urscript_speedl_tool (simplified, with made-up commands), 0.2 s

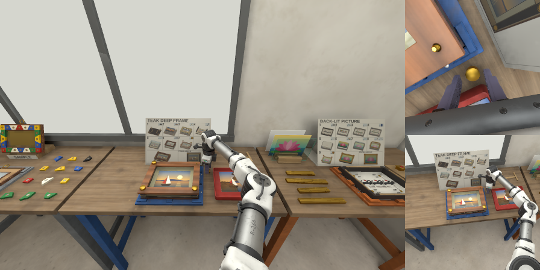R 34 606 627, 0 100 -1, 30 1 95, 41. Base. Camera 623, 0 51 86, 100 0 0

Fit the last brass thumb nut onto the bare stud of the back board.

speedl(in_tool([-0.004, 0.000, 0.044, 0.00, 0.00, 0.00]), a=5)
rq_move(161)
set_base([0.000, 0.000, 0.00])
